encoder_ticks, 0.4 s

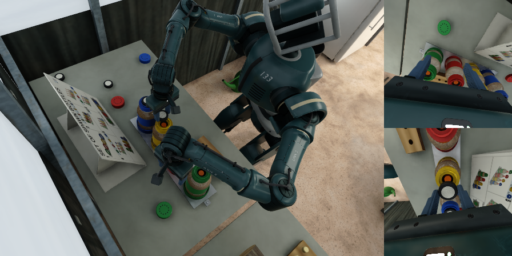R joints 111 2 -102 69 114 -88 126, 484 42 224, -1 0 -100, 88 48 -1, 42. L joints 99 47 -82 85 95 -106 -110, 508 276 241, 0 0 -100, 52 -86 0, 76. Torso joints 352. Base. Camera 616 550 996, -24 -47 -85, -95 28 12
3316,2070,885,2836,3350,1047,3481,42,3178,2583,1120,3014,3132,843,799,76,352,0,0,2048

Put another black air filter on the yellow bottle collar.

3299,2054,881,2836,3339,1062,3495,39,3178,2582,1120,3014,3132,843,799,76,352,0,0,2048
